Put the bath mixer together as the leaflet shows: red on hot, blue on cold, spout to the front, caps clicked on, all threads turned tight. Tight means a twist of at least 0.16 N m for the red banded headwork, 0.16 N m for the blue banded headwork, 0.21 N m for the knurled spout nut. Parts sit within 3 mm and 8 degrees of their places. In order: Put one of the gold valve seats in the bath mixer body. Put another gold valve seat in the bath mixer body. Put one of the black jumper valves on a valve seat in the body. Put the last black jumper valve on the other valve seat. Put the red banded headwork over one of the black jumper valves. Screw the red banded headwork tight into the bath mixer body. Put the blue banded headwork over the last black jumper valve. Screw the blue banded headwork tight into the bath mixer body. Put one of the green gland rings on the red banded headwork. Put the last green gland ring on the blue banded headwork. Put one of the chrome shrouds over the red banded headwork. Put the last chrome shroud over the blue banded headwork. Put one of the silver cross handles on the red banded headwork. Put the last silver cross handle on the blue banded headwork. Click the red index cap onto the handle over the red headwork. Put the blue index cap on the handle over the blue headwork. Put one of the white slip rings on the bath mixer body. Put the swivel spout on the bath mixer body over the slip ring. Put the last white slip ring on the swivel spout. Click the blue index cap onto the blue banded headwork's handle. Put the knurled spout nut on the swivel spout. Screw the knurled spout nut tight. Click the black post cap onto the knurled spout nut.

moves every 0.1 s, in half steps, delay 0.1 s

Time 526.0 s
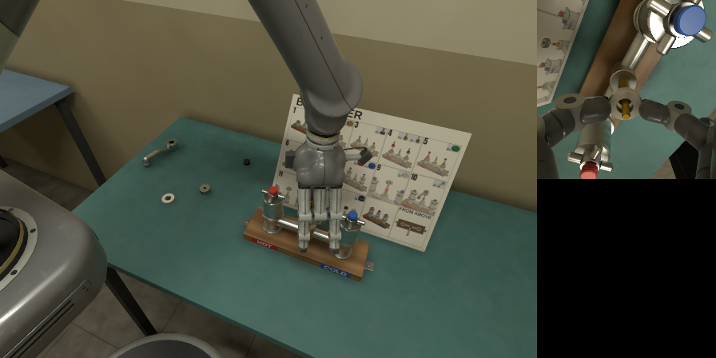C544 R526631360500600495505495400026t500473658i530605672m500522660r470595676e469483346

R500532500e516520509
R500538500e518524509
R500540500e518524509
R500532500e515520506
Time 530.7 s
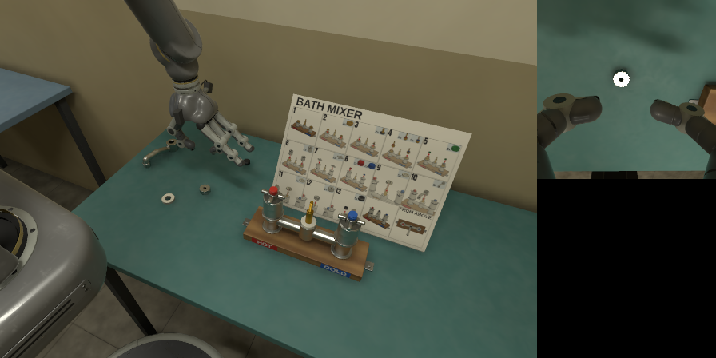C544 R455632415507600497596493472046t500464658i530625657m500534660r470624657e431483365

R445532577501470498500
R445534577500470500500
R443534576502472501500e485550537
R441532576502474501500e482552534
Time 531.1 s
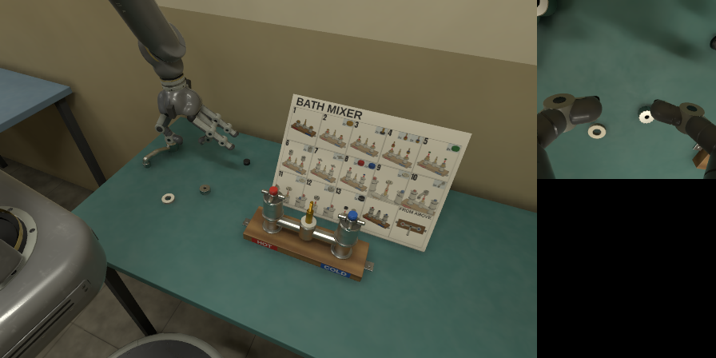C544 R444639430508600498599492493046t500464658i530625657m500534660r470624657e426491372

R438530574503474499500e476554531
R435530569503474499500
R443528557502478501500
R450524543502484501500
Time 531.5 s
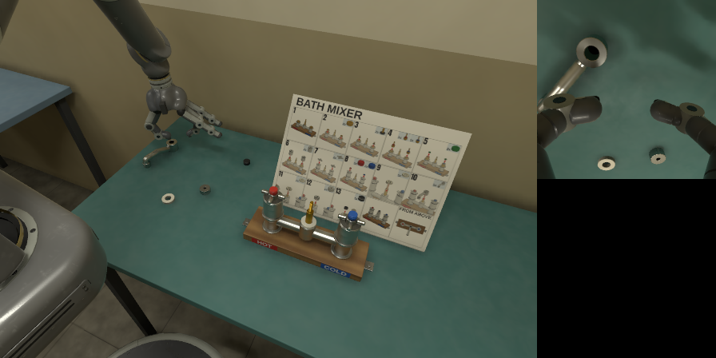C544 R429647448508600500599492515046t500464658i530625657m500534660r470624657e420507381

R465518527502490501500
R480514513502494501500
R490510503
hold
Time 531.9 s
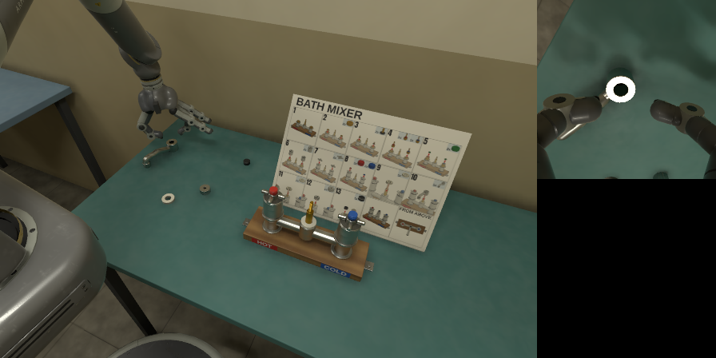C544 R422651453508600501597492522046t500464658i530625657m500534660r470624657e418511383

hold
R502498501
hold
hold
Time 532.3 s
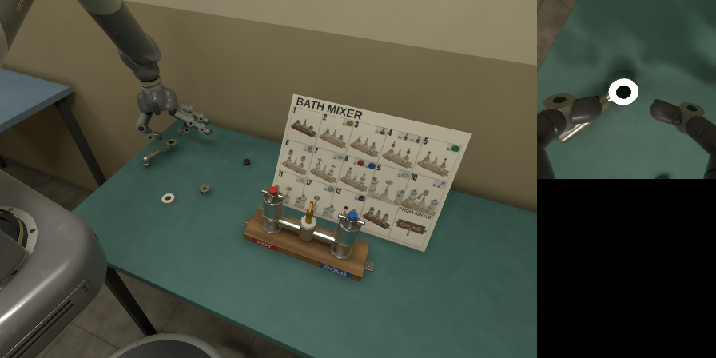C544 R422651453507600502597492522046t500464658i530625657m500534660r470624657e418511383

R500506500
R500512500
R499522502
R501528503501498498500
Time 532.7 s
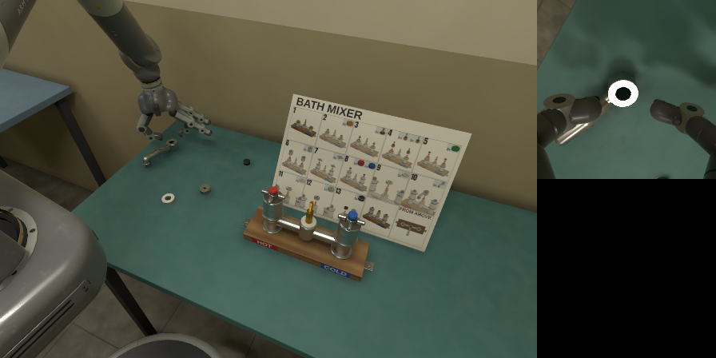C544 R422653453507600502597492522046t500464658i530625657m500534660r470624657e418514384

R503532499
R500530500
R501522498
R500514500
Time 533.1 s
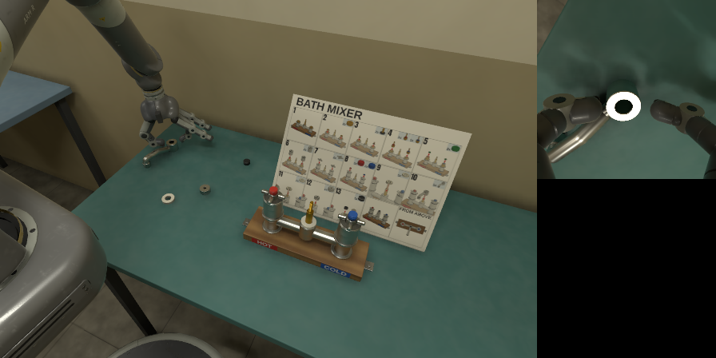C544 R422660454508600502597492523046t500464658i530625657m500534660r470624657e417518385

hold
hold
Rt500503500m500496500
Rt500504500m500495500
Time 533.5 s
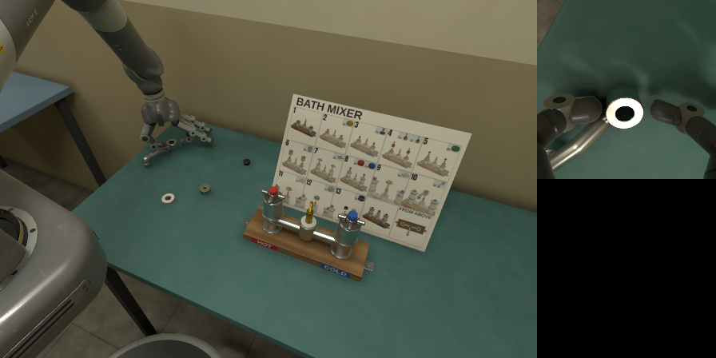C544 R422661454508600502597492523045t500464658i530625657m500533660r470624657e417519386

Rm500495500
Rt500506500m500495500
Rt500505500m500495500
Rt500505500m500495500
